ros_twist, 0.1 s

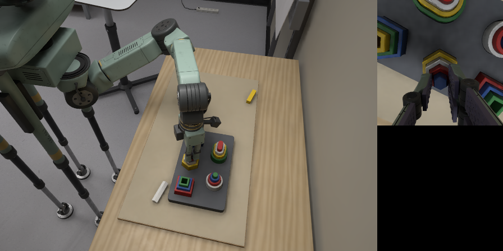R 652 -163 97, -1 -1 -100, 46 -89 1, 21. Base. Camera 724 -618 820, -10 61 -79, 98 17 0

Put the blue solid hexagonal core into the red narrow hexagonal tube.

twist: {linear: {x: 0.000, y: 0.000, z: 0.000}, angular: {x: 0.00, y: 0.00, z: 0.00}}
gripper: {position: 0.028}
cmd_vel: {linear: {x: 0.000, y: 0.000}, angular: {z: 0.00}}
